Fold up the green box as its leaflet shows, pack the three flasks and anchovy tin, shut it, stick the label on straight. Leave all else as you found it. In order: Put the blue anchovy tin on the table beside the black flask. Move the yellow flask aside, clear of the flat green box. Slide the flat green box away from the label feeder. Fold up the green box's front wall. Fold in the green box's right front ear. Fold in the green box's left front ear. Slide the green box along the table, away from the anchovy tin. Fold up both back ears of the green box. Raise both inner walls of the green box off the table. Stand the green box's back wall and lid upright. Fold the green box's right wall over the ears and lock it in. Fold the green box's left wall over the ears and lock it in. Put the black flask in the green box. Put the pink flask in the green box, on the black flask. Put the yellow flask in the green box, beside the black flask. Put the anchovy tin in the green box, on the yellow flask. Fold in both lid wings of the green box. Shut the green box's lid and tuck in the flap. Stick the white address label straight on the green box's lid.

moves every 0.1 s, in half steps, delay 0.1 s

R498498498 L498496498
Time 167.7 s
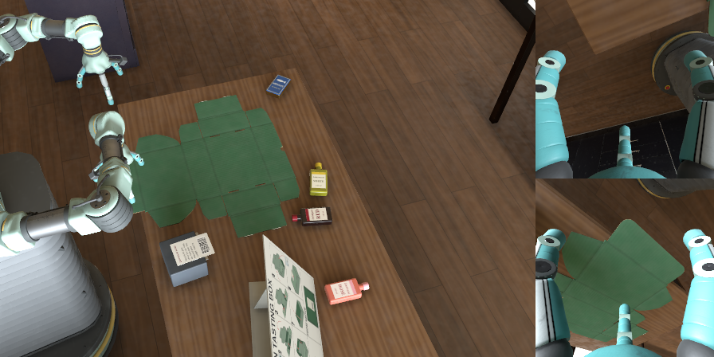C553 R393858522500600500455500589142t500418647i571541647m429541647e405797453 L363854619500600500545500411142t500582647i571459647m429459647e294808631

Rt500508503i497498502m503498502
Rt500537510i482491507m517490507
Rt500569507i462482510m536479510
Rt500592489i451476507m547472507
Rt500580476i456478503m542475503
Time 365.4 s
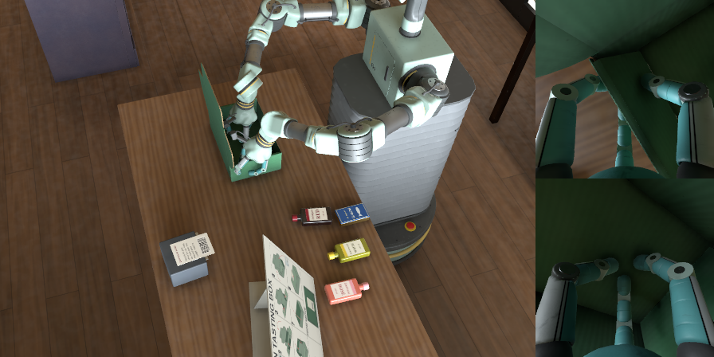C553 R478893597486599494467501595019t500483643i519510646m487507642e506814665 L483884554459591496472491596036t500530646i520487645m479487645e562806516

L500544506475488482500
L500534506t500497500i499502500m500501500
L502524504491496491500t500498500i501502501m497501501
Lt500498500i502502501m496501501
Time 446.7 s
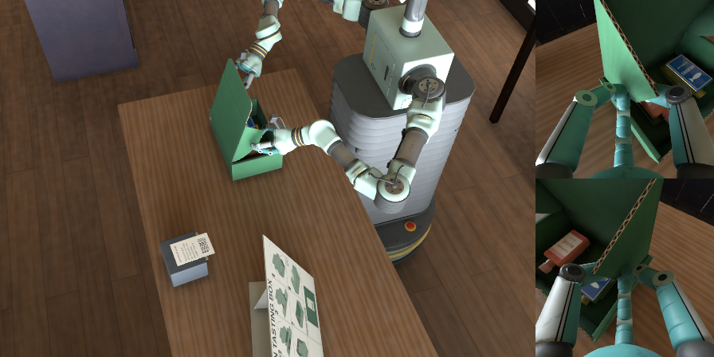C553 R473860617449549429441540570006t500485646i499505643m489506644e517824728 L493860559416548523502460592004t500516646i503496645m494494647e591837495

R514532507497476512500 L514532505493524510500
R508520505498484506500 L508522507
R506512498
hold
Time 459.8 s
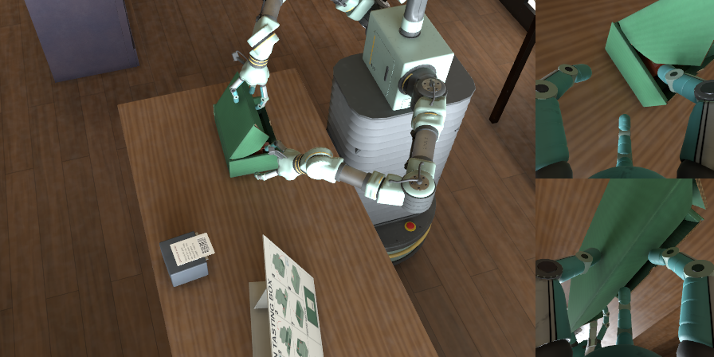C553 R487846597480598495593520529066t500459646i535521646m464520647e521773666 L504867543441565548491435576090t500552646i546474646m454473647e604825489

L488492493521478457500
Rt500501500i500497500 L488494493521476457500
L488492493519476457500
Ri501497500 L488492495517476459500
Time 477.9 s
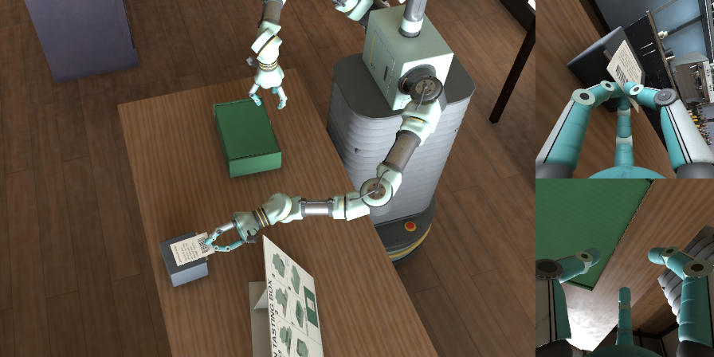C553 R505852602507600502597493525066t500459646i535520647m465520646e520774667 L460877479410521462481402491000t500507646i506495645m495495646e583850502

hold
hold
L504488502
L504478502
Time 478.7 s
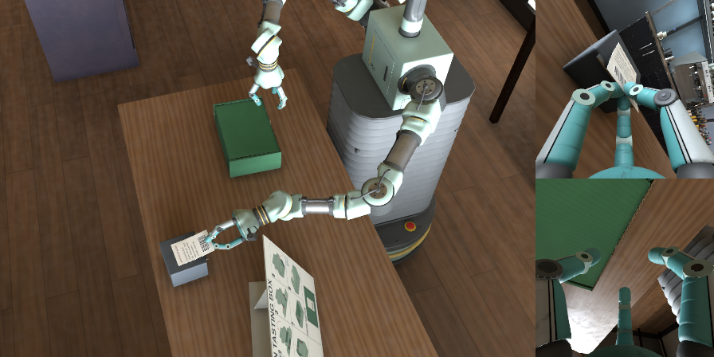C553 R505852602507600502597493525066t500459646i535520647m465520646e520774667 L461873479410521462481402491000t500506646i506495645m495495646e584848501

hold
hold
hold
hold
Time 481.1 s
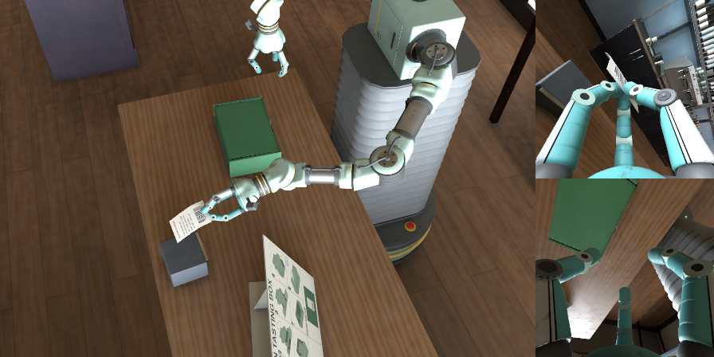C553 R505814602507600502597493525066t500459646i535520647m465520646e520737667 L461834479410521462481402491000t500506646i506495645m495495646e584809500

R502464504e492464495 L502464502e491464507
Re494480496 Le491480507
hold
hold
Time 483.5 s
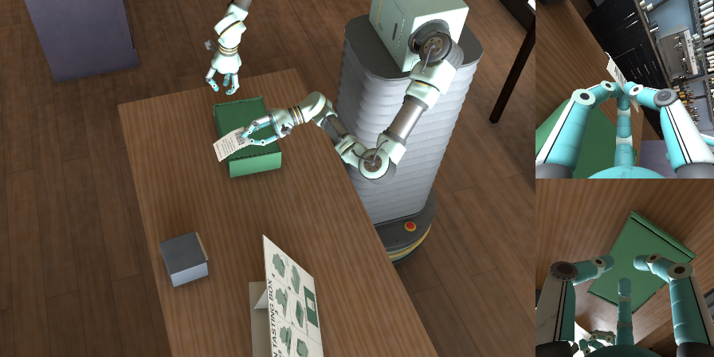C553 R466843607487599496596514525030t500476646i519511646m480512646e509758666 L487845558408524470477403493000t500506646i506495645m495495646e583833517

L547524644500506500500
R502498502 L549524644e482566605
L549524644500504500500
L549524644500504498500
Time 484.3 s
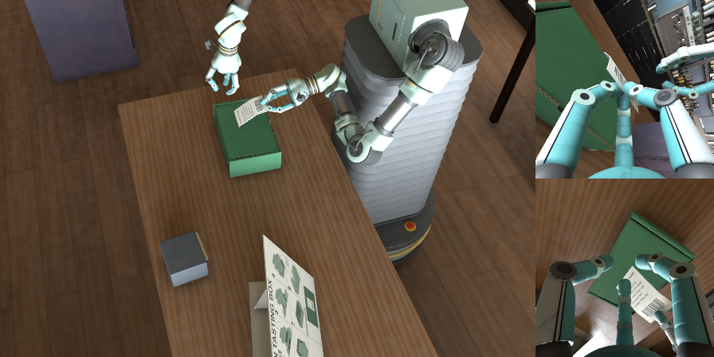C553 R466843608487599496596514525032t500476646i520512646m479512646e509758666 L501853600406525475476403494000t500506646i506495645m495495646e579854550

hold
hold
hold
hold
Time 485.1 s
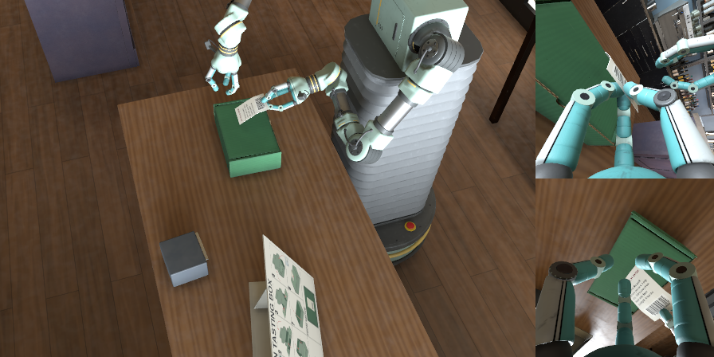C553 R466843608487599496596514525032t500476646i520512646m479512646e509758666 L501854601406525476476403494000t500506646i506496645m495495646e580855552

L502498500
R504498500
hold
L502498500
R504502494 L492502497500500498500
R505512484 L475512490503500492500
R506520472 L457520485503500488500
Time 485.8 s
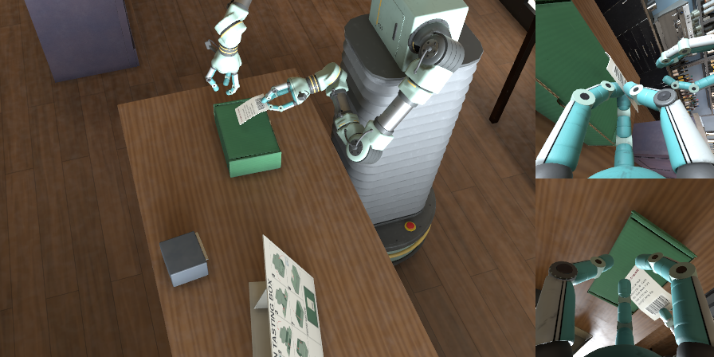C553 R466843607487599496596514525032t500476646i520512646m479512646e509758666 L501854601406525476476403494000t500506646i506495645m495495646e580855552

R507526466 L447526480503500486500
R507528464 L453528484503500486500
R507530464 L471528488503500488500
R509530467 L490526495
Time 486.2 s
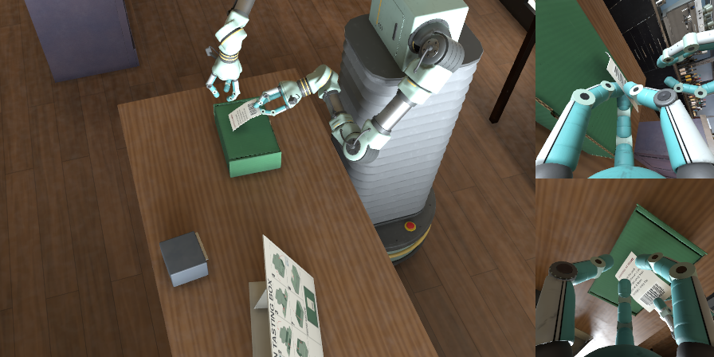C553 R467847603487599496596514525032t500476646i521512646m479512646e509762661 L494858599408532476469405492000t500506646i506495645m495495646e576852550

R510532469 L508526501
R510532471 L516526505
R510534471 L520528505
R510534471 L520528505
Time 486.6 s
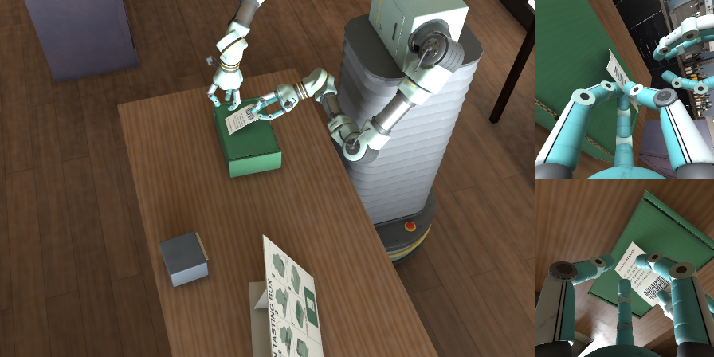C553 R468852598487599496596514525032t500476646i520512646m479512646e509766656 L493863598409535476466406491000t500506646i506496645m495495646e577852550

R510534471 L520530505
R510528477 L516524503
L512516503
hold
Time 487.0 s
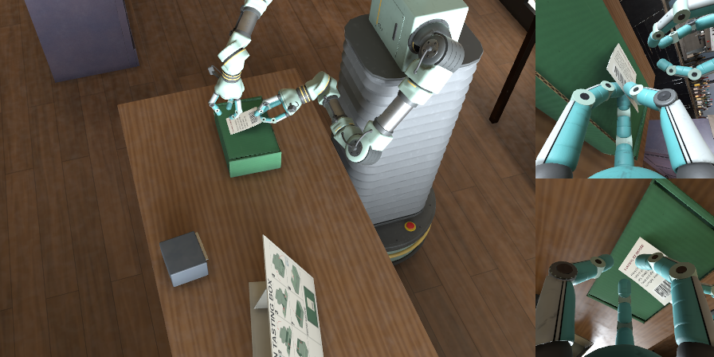C553 R469858593487599496596514525032t500476646i520512646m479512646e510771651 L496868599409535476466406491000t500506646i506495645m495495646e579854550

R504500500
hold
hold
R504512502 L498498502e488490497
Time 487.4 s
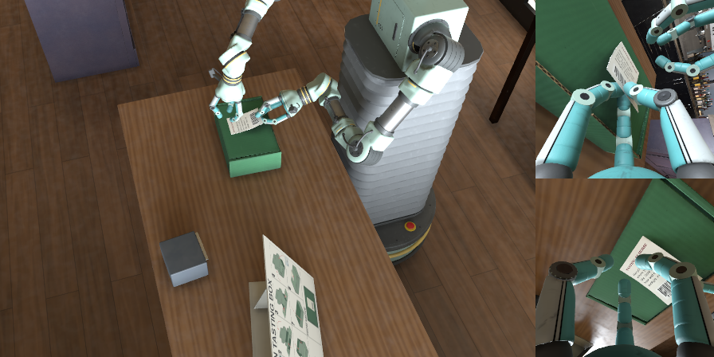C553 R469859592487599496596514525032t500476646i520512646m479512646e510772650 L496869599409535476466406491000t500506646i506495645m495495646e580854550

R506528502 L494496504e486490497
R508540503
R508544503
R508532503 L500498502
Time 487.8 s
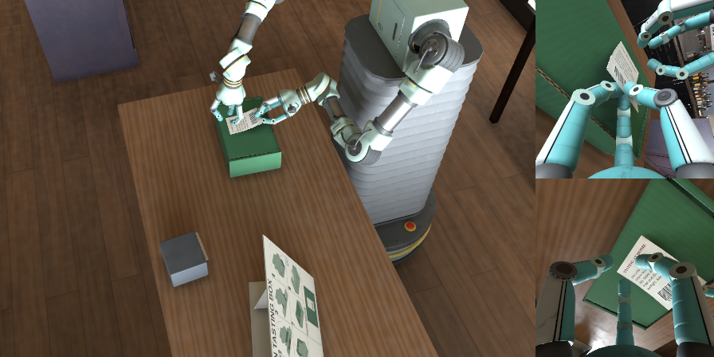C553 R470864592487599496596514525032t500476646i520512646m479512646e510775650 L495869599409535476466406491000t500506646i506496645m495495646e578853550

hold
hold
hold
L502498500
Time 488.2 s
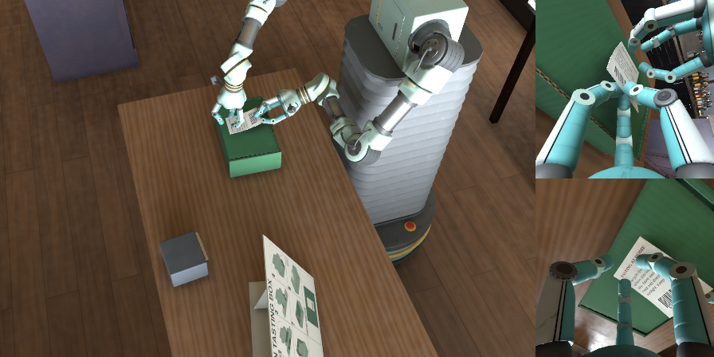C553 R470867592487599496596514525032t500476646i520512646m479512646e510777649 L495869600409535476466406491000t500506646i506495645m495495646e578853550

hold
R502500502
R502506502
R502510502
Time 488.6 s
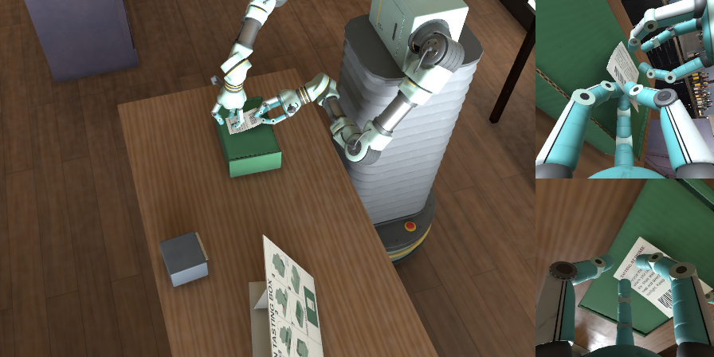C553 R470867592487599496596514525032t500476646i520512646m479512646e510777649 L495869599409535476466406491000t500506646i506496645m495495646e578853550

R502512502
R504510500
hold
hold
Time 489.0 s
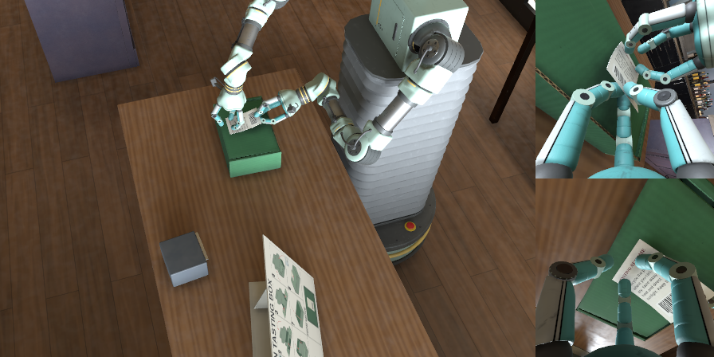C553 R470870592487599496596514525032t500476646i520512646m479512646e510779649 L495869599409535476466406491000t500506646i506496645m495495646e578853550

R502498502
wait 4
R504500502
R504502502
R504504502
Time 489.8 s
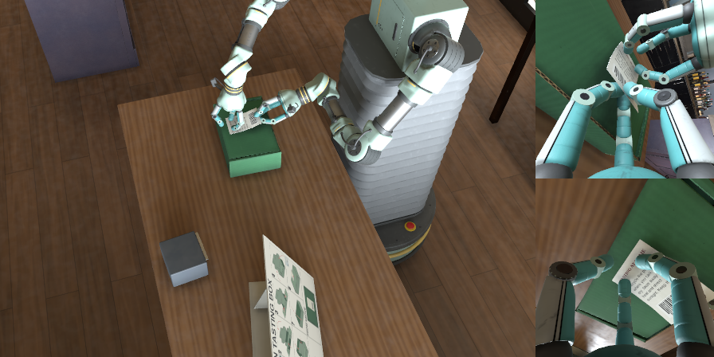C553 R470870592487599496596514525032t500476646i520512646m479512646e510780649 L495869599409535476466406491000t500506646i506496645m495495646e578853550

hold
hold
hold
R502498500
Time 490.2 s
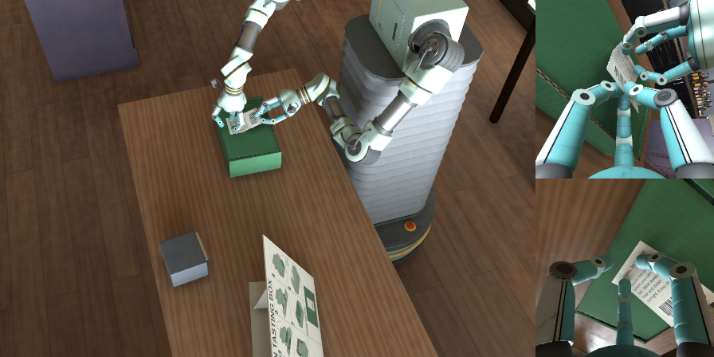C553 R470871592487599496596514525032t500476646i521512646m479512646e510780649 L495869599409535476466406491000t500506646i506495645m495496646e578853550

R502500500
hold
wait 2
Lt500506499i506498501m494498501
Ri500500501
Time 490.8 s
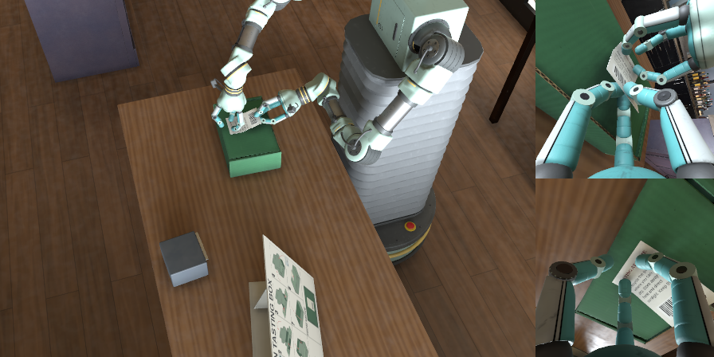C553 R470871592487599496596514525032t500476646i521512646m479512646e510780649 L495869599409535476466406491000t500506646i506495645m495496646e578853550

Rm500499501
Lt500506499i505498501m494498501
Lt500507500i503499501m493499501
Lt500509500i501500500m492500501
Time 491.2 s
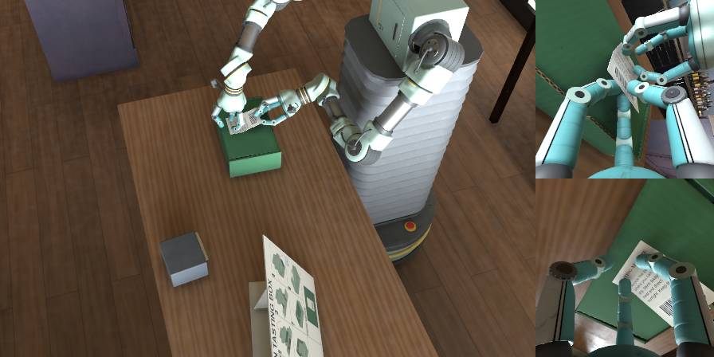C553 R470871592487599497596514525032t500476646i521512647m480512647e510780649 L495869599409535476466406491008t500513645i511493646m492494645e578853550

Lt500510502m490500502
Rm499500500 Lm488499504
Ri500501500
hold
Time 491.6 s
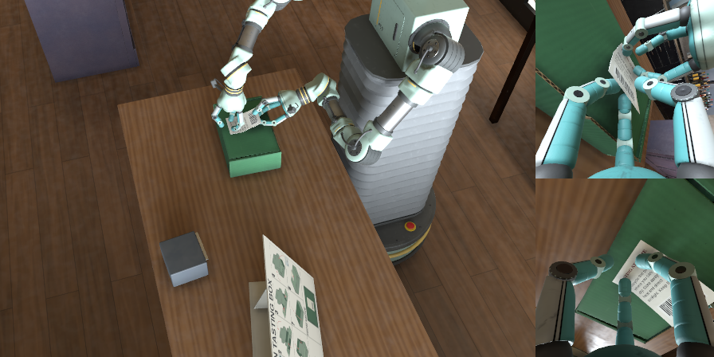C553 R470871592487599497596514525032t500476646i521512647m480512647e510780649 L495869599409535476466406491017t500524646i512493646m489495645e578853550

Lm497498502
R504500502 Lm504498500
Lm506498500
Rm498500500
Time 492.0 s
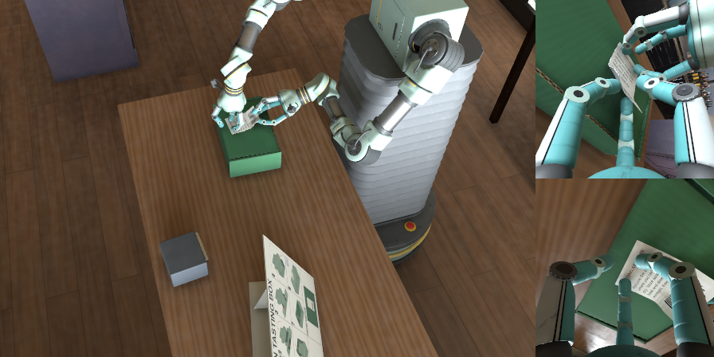C553 R470871592487599496596514525031t500476646i521511646m480512646e510780649 L495869600409535476466406491024t500525647i512493646m481492649e578853550

Rm498500501
hold
Ri501502501 Lt500495500i497502500m507503497
Lt500494500i496502500
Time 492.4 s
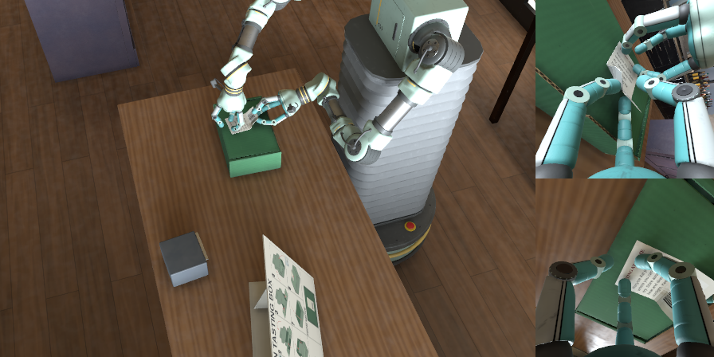C553 R470871592487599496596514525031t500476646i520511646m479512646e510780649 L495869600409535476466406491023t500525647i512493646m483490650e578853550

Lt500494500i496502500
Ri501502501 L500498500t500494500i495502500m506503497
Lt500494500i499500500
Lt500494499
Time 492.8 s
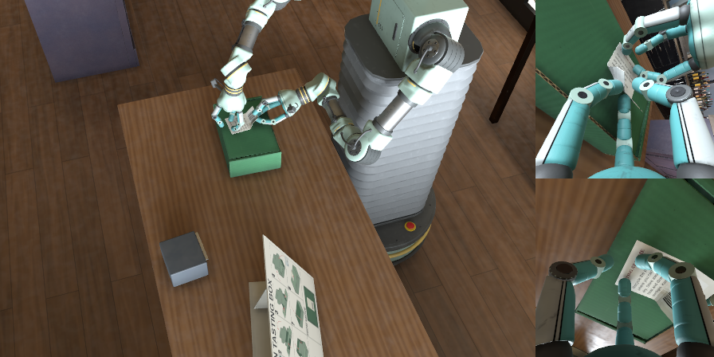C553 R470871592487599496596514525032t500476646i521512647m480512647e510780649 L495869599409535476466406491011t500517647i509495647m488493647e578853550

Ri501502500 L500498504t500494500
R504498502 L500498504t500494500
Lt500495500
Lt500494500
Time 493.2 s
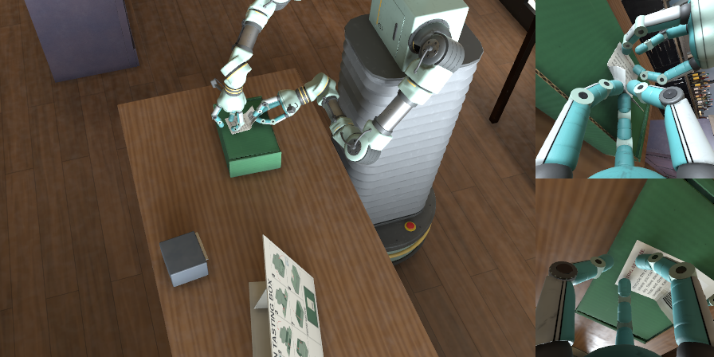C553 R470871592487599496596514525032t500476646i521512647m480512647e510780649 L495869600409535476466406491006t500511647i509495647m490494646e578853551

Lt500497499i496502498m502502499
Rm498502500 Lt500494497i490506495m507506496
Lt500491494i485509491m513509492
Lt500489493i485509490m513509491
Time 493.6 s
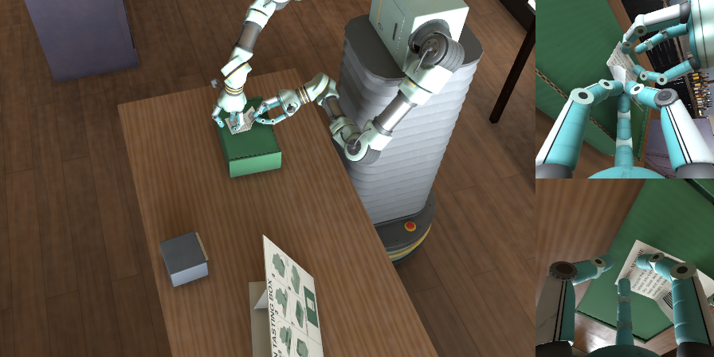C553 R470871592487599496596514525033t500476646i521513647m479512647e510780649 L495869600409535476466406491002t500508647i507495646m491494646e578853551

Lt500488493m513508492
Ri500500501 Li486508491
Rm500500501
R502488500 L500498500m512508492
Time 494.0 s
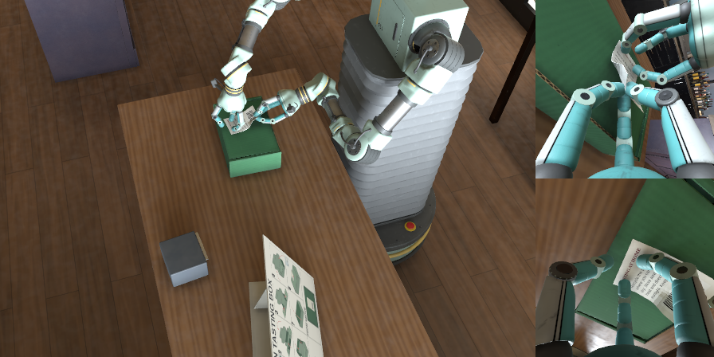C553 R470871592487599496596514525033t500476646i521513647m478512646e510780649 L495869600409535476466406491000t500507646i506496645m494496644e578853551

R502478500i501499500m501500500 Li486509490
R502470500 L500494498500502500500
R504466502i500499499 L502492496500506500500
R504474502 L504486494500510500500
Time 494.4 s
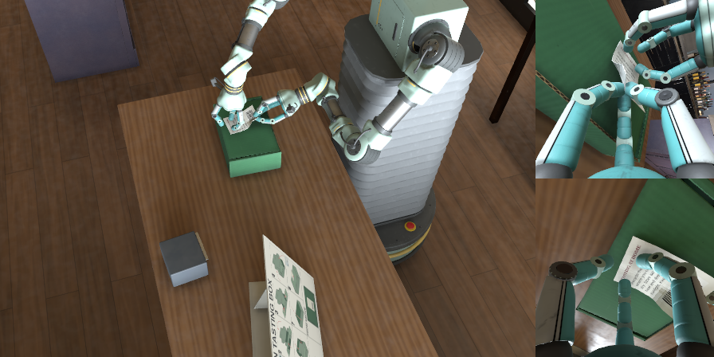C553 R470868592487599496596514525033t500476646i521512647m479512647e510778649 L494869600409535477466406492000t500507646i506496645m494496644e578853550

R504482502 L507486490500514500500
L507488488500516500500
L507496486500516500500
L507504486500516500500
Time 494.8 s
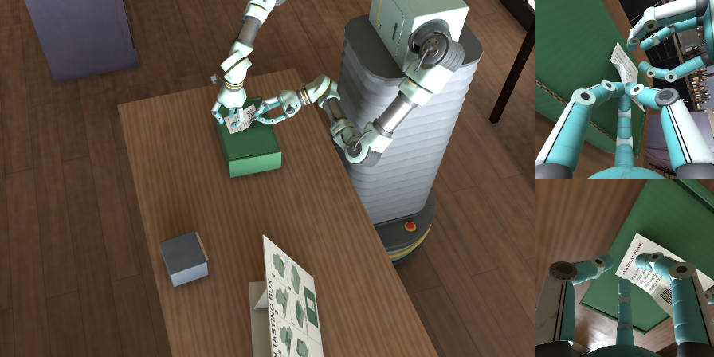C553 R470866592487599496596514525033t500476646i521512646m479512647e510776650 L495867598408535483465406494000t500507646i506496645m494496644e578850544

L507508488500516500500
L507508490
hold
hold
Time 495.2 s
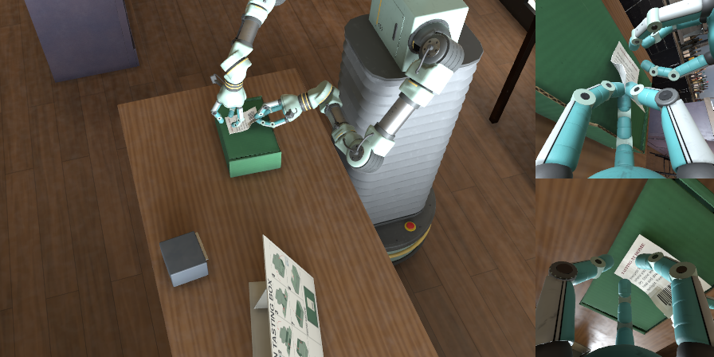C553 R470866592487599496596514525033t500476646i521512646m479512647e510776650 L496869597407535490465406496000t500507646i506496645m494496644e578847538

hold
hold
hold
R502508502
R502518502
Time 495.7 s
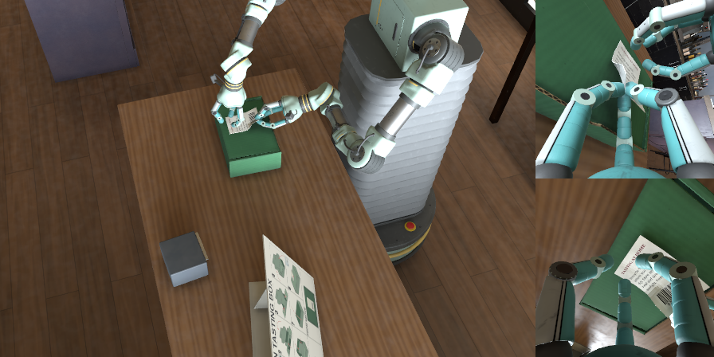C553 R470866592487599496596514525033t500476646i521512646m479512647e510776650 L496869596407535491465406497000t500507646i506496645m494496644e579847538

R504524504
R504524504
R502518502
R502516502
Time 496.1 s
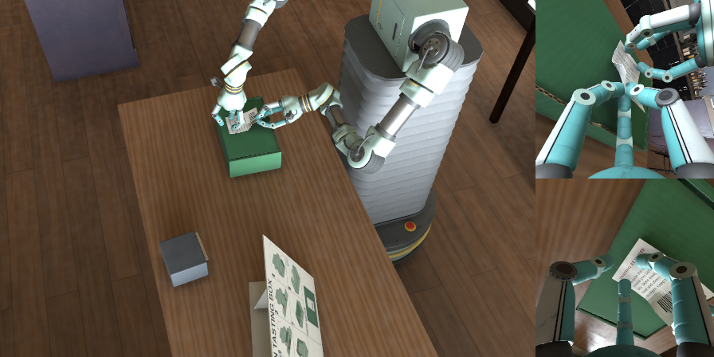C553 R470869592487599496596514525033t500476646i521512646m479512647e510779649 L496869596407535491465406497000t500507646i506496645m494496644e579847538

R502512502
R504508502
Lm512508492
R502506502m500500501
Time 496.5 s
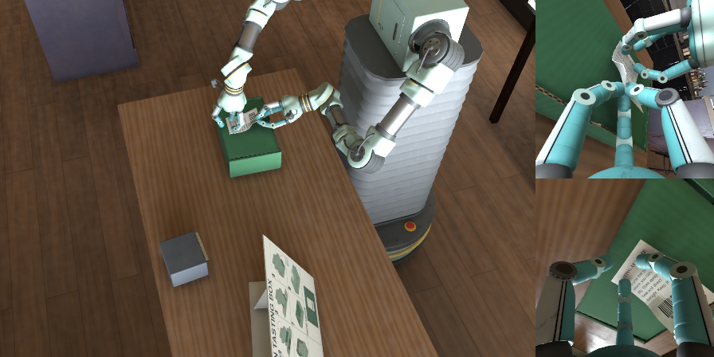C553 R470871592487599496596514525032t500476646i521511646m479512646e510780649 L496869596407535491465406497000t500507646i506497645m494496644e578847538

Ri500501501
hold
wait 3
Ri499501501 Lt500505499
hold
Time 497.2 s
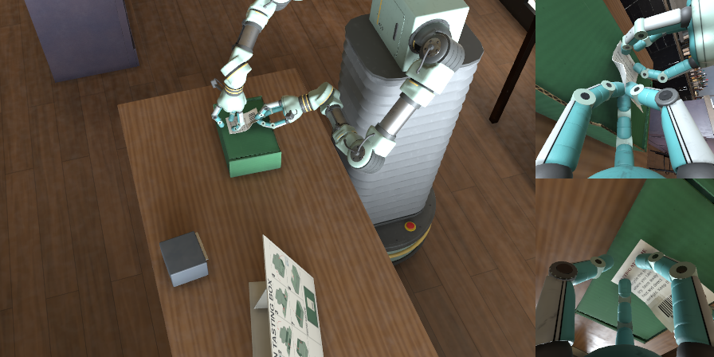C553 R470871592487599496596514525032t500476646i521512646m479512646e510781649 L496869596407535491465406497000t500507646i506497645m494496644e578847538

Lt500505499
Lt500505499i485505491
Ri499502501 Lt500505499
Lt500505499
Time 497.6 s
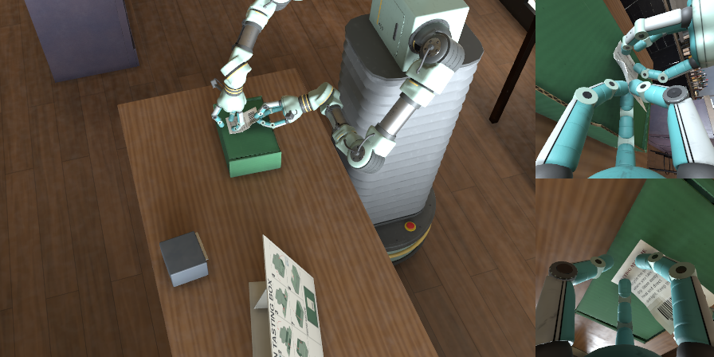C553 R470871592487599496596514525032t500476646i521512647m479512646e510781649 L496869596407535491465406497001t500515646i506502644m495501643e578847538

Lt500506499
Lt500508501
Lt500507502
Ri500502501
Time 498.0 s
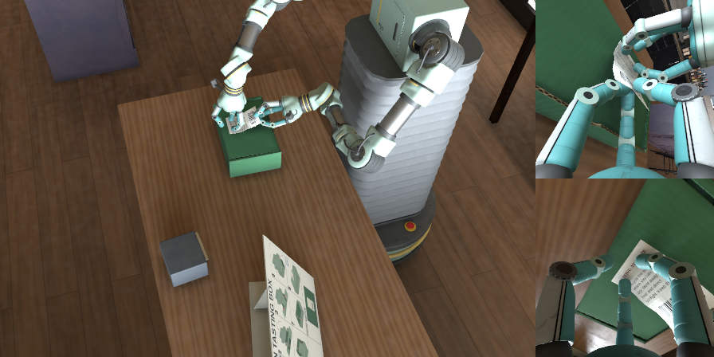C553 R470871592487599496596514525032t500476646i521512647m479512647e510781649 L496869596407535491465406497007t500523645i505502644m494502643e578847538

hold
hold
L506498502
L514498503
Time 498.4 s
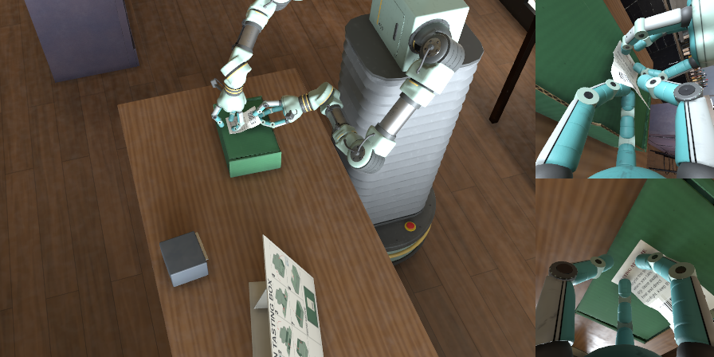C553 R470871592487599496596514525032t500476646i521512647m479512647e510781649 L496869597407535491465406497009t500526647i505503644m494502643e578847538

L520496505
L526496506
R504508502m500499501 L531494508
L536494507
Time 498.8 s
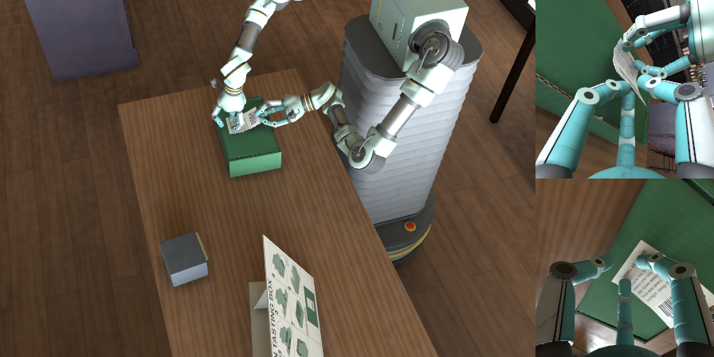C553 R470871592487599497596514525032t500476646i520512647m479512647e510781649 L498869597407535491465406497010t500526647i505503644m494502643e579848538

L536494507
L536494507
L528494504
L516496503
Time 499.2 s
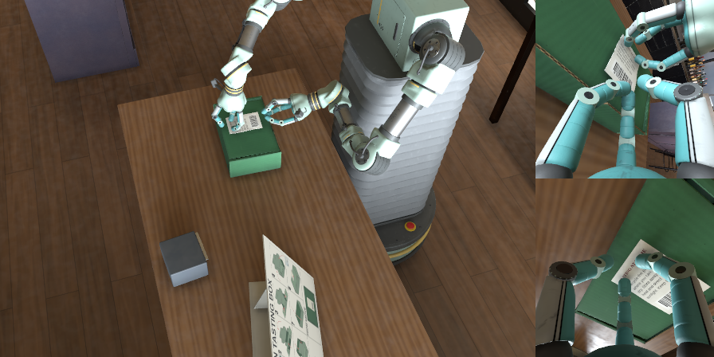C553 R470871592487599496596514525032t500476646i521512647m480512647e510781649 L504868598407535491465406497010t500526647i505503644m494502643e583850538

hold
Rm499500500
Ri500503500m499501500
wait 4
Rm499500501 L500498502
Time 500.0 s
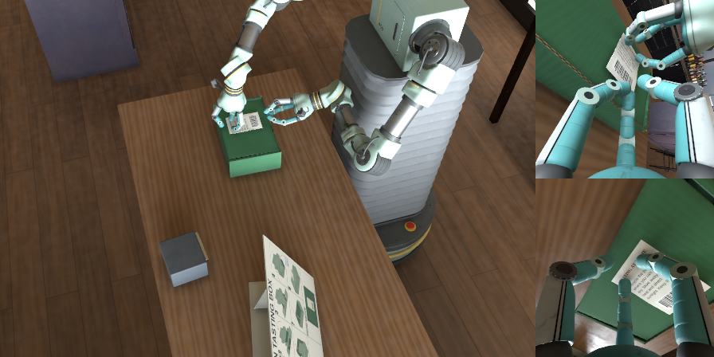C553 R470871592487599496596514525032t500476646i521512646m479512646e510781649 L505868598407535491465406497010t500526647i505503644m494502643e584851538

Ri500502501
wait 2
Rm498501502 L519484463i518486503m483486504
Ri500502502 L536468424t500508500i527481503m475482503e532468420
L547454385t500517500i533478503m469479503e547448385
R508508503 L544448371t500524500i531480501m470481501
